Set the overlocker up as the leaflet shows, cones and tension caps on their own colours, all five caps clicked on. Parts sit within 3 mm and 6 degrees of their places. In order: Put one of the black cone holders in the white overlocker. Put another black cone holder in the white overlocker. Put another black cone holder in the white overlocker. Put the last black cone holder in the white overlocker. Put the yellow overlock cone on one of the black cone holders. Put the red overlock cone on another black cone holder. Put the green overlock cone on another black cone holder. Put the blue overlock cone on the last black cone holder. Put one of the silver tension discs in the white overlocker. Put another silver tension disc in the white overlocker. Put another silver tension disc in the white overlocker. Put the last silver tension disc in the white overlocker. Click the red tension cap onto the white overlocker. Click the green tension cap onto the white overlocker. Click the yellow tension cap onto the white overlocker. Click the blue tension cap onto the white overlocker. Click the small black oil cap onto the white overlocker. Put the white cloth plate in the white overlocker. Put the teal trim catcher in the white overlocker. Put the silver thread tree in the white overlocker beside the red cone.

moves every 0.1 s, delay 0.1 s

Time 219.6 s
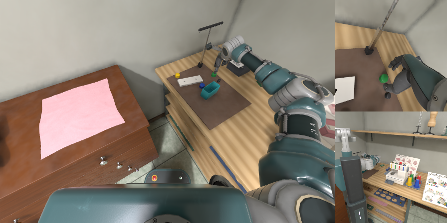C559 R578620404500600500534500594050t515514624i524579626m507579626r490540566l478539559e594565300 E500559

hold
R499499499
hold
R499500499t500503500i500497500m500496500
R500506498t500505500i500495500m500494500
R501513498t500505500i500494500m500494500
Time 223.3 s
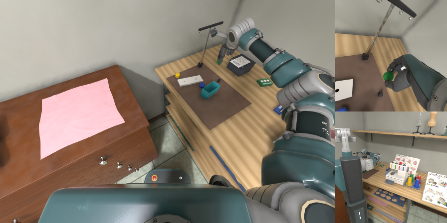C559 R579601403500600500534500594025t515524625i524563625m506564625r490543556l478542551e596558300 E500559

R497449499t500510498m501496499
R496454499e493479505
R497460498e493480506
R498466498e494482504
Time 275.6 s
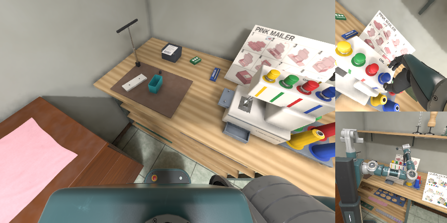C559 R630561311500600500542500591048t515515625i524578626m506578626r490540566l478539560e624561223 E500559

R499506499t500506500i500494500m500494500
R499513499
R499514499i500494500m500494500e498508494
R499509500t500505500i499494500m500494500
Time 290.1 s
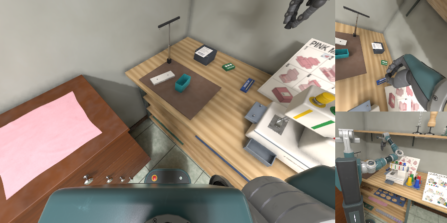C559 R597537351500600501496499600009t515535625i524558626m506559625r490543557l478541552e619534265 E500559

R538508460499499500500t501508498m500498499l501500500
R538509460t501506498i499495498r500499501l501499501
R538509460i499495499r500499502l501499502
R538509459
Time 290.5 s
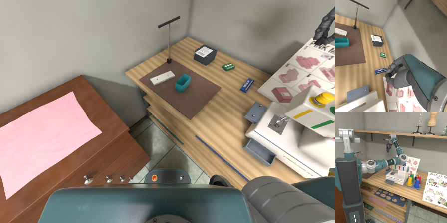C559 R613540335500600500495500600010t515534625i524558625m506559625r490542557l478541552e624542250 E500559

R538507459500499499500m500499500
R537507458500497499500
R536507458500495500500e500517474
R536511458499493500500e498518478
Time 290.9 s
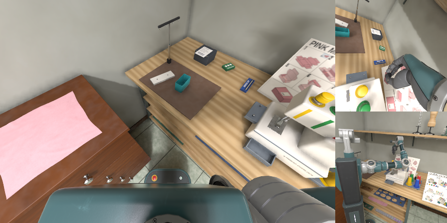C559 R630544318500600501492499600010t515534624i524559626m506559626r490542558l479541553e626550236 E500559

R535514459499491500500e498516480
R534517461500490500500e497516481
R533518463500490499500
R529518467499491499500
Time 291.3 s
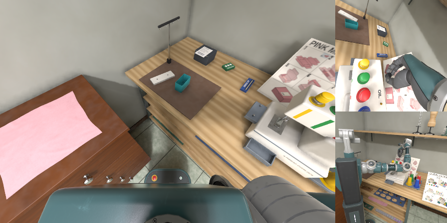C559 R645550302500600501479499598010t515534624i524559626m506560626r490542558l479541553e625557227 E500559

R525516471499492500500
R521515476500493500500
R517514481500494500500
R511513487500496499500
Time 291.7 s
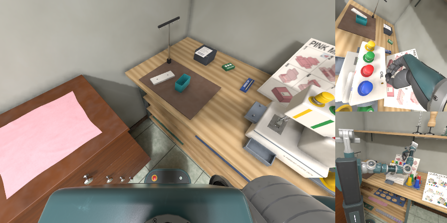C559 R655557290500600501468499595010t515534624i524559626m506560626r490542558l479541553e624560223 E500559

R506512493499498499500
R502509497499499500500
hold
hold
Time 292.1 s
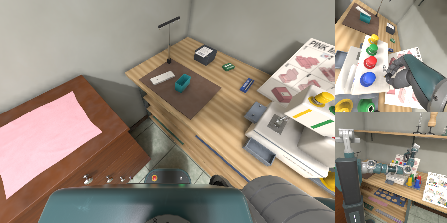C559 R658562287500600500465500594010t515535624i524559626m506560626r490542558l479541553e623561221 E500559

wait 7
R498500500
hold
hold
hold
R498503501
R497506501
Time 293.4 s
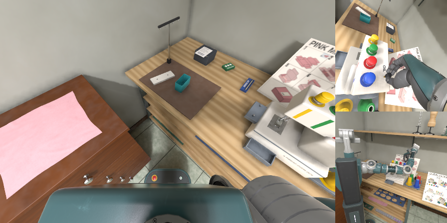C559 R658562288500600500465500594010t515535624i524559626m506560626r490542558l479541553e623561220 E500559

R497508501
R498507500
R499507500
R499507500
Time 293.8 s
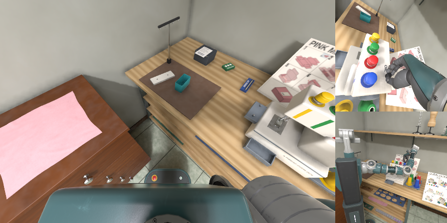C559 R658565288500600500465500594010t515535624i524559626m506560626r490542558l479541553e623562219 E500559

hold
hold
hold
R498501500t500505499i499497499
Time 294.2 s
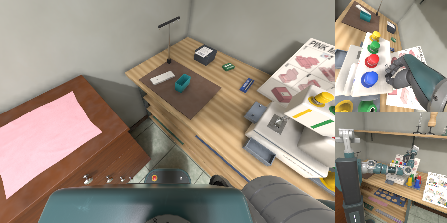C559 R658567288500600500465500594010t515534624i524558626m506559626r490542558l479541553e622563218 E500559

Rt500502500i500499500m500499500
Rt500499500i500501500m500501500
R499498500t501499500i500502500m500502500
R499496500t501498500i500502500m500503500
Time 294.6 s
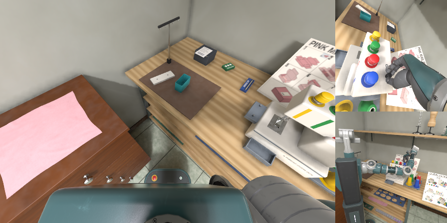C559 R658567288500600500465500594012t514533625i524559626m506560626r490542558l479541553e622563218 E500559

R498493501t501498500i500503500m500503500
R498490502t500495500i500507500m500505500r500500501l500500501
R497489504t500490500i500511500m500510500r500499504l500499503
R495491511t500492500m500508500r500499505l500499504
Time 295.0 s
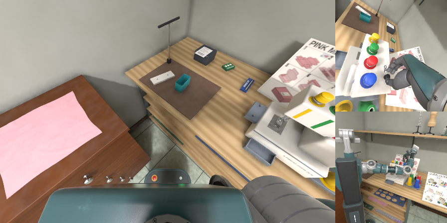C559 R658564289500600500465500594021t515529625i524564626m506565626r490542559l478541554e623562219 E500559

R493495516r500499504l501499504
R494499514i500501499r500499503l501499503e501500508
R495502509r500500502l500500502
R497506504r500500502
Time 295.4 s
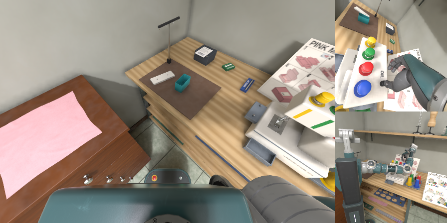C559 R656563294500600500465500594034t515523625i524571626m506571626r490540564l479539558e624560222 E500559

R498508500l500500501
R499510499
R499513499
R500518500500500500500t500499500
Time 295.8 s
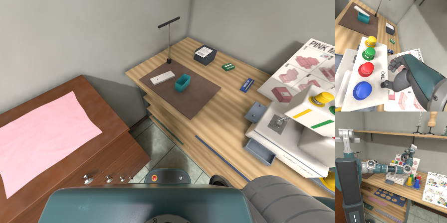C559 R655565295500600500465500594034t515523624i524571625m506572626r490541566l478539559e624561222 E500559

R501522500
R503522500
R504521500t503499501
R504514500t504499501
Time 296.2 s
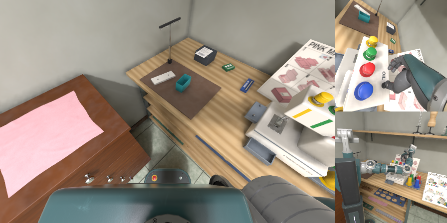C559 R656566296502600500465501594034t512523623i524571625m506571626r490541566l478539559e626561222 E500559

R503506500t504499502
R502499500
R500493498t502499502
R500492492
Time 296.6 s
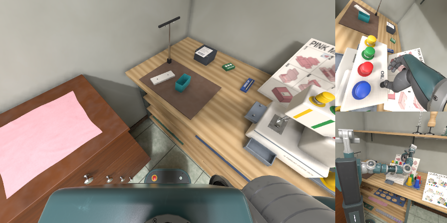C559 R656564295501600498465502594034t517522624i524571625m506572626r490541566l478539559e624560222 E500559

R501494486t499500500
R503498484
R503502486t498500499
R502503492
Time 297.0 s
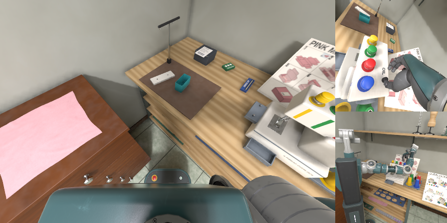C559 R657563290500600500465500594035t516522625i524571625m506572626r490541566l478539559e623561221 E500559

hold
hold
hold
R498505500t500504500i500496500m500494499
R498510499
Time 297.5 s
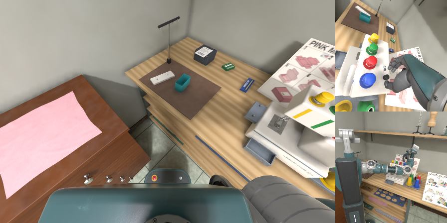C559 R658564289500600500465500594035t515522624i524571625m506572626r490541566l478539559e623562219 E500559

R499511499t500504500i500496500m500494500
R499508500t500504500i500496500m500495500
R499505500i500496500m500496500
Rt500504500i500496500m500495500
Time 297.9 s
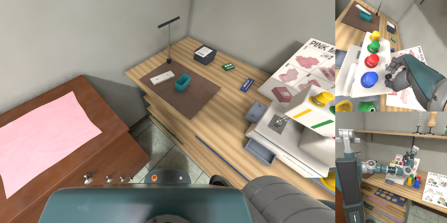C559 R658568289500600500465500594024t515526624i524566625m506564625r490541566l478539559e622563217 E500559

Rt500504500i500496500m500495500
Rt500504500i500496500m500495500
Rt500504500i500496500m500495500
Rt500499500i500495500m501500500
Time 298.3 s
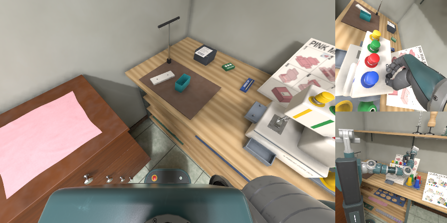C559 R658569289500600500465500594015t515530624i524561625m506559625r490541566l478539559e622563217 E500559

R498498500i500495500
R498496500i500495500e501501505
R499496500i500495500
R499497500t500505499i499499499m499498499
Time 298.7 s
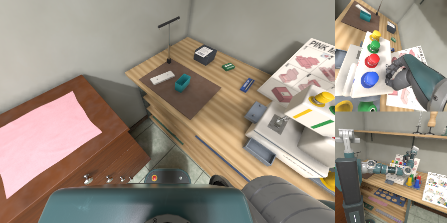C559 R658568289500600500465500594014t515529625i524556626m507559626r490541566l478539559e622564218 E500559

R499498499t500510498i499498499m499496499r500500498l501500498
Rt500507499i499500499r500500497
Ri499498499l501500497
Rt500506499i499497499m500495498r500500497
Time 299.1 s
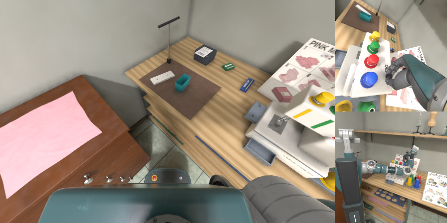C559 R658567289500600500465500594010t515532624i524555625m506558626r490541565l479539559e623564218 E500559

Rt500507498r500500497l500500497
Rt500508498i499496499m500494498
R498499500r500500497l500501498
R498496500
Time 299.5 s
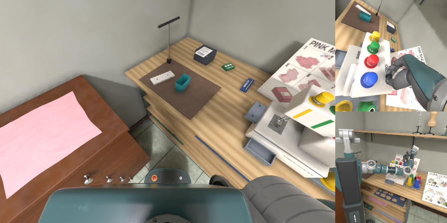C559 R658567289500600500465500594010t515532624i523554625m506558626r490540561l479539555e623564218 E500559

R499492500i500497499r500501497l500501498
R499491500
R499493500
R498496500m500494497r500501499l500501499
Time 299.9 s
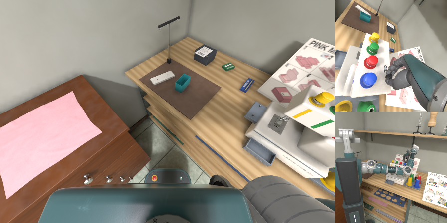C559 R658565289500600500465500594009t515532625i524554625m506557626r490541558l479540553e623563219 E500559

hold
hold
hold
R499500500
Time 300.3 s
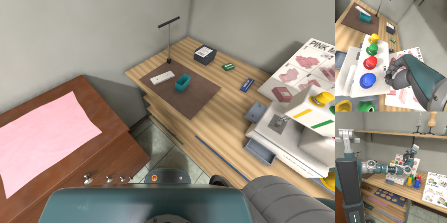C559 R658564289500600500465500594009t515531625i524554625m507557626r490542557l478541552e623562220 E500559

R498502500
R498504500
R498506500
R499507500
R499507500
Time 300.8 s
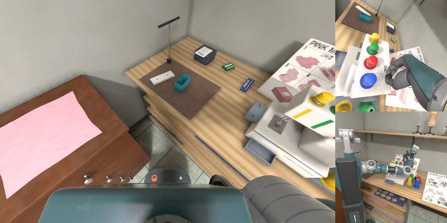C559 R657566289500600500465500594009t515531625i524554625m507557626r490542557l478541552e623563219 E500559

R499505500t499509497i499499499r499501499
Ri500499500
hold
Rt499509498
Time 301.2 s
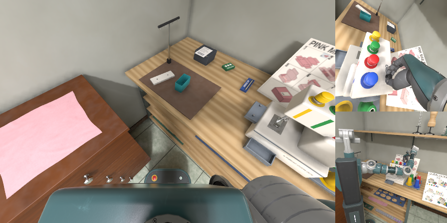C559 R657568289500600500465500594010t515531624i523554625m507557625r490542557l478541552e623563218 E500559

R499500500t499507498m499496498
R499501500t500502500i499500500m500499500
Rt500499500i500501500m500501500
Ri500502500
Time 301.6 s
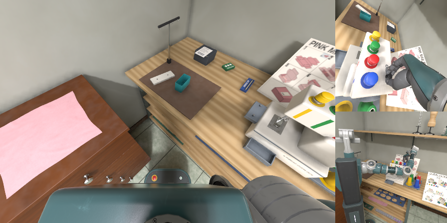C559 R658568289500600500465500594010t515531624i524554625m506557626r490543556l478541552e623564218 E500559

R499499500t500498500i500503500m500502500
R499495500t500498500i500503500m500503500
R499491500t500495500i500507500m500507500r500499501l500499501
R499487500t500491500i500514500m500512500r500498504l501498503
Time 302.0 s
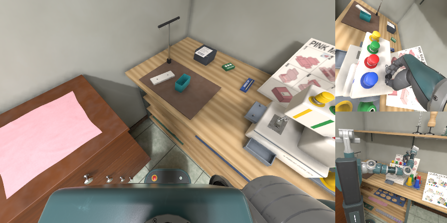C559 R658567289500600500465500594015t515529625i524557625m507560626r490543556l478541552e623563218 E500559

R498486501t500493500r500499504l501497503
R495489509t500498500l501499505
R493494516i500503500r500499505
R493499515r500499505
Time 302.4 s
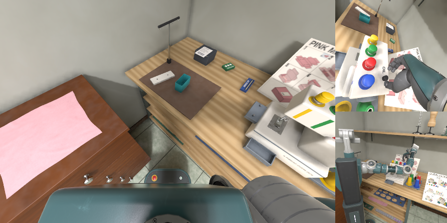C559 R657562290500600500465500594035t515521625i524570625m507571626r490541560l479539555e623561221 E500559

R495503509l500500502
R497506503r500500502l500500502
R499508500
R499510499
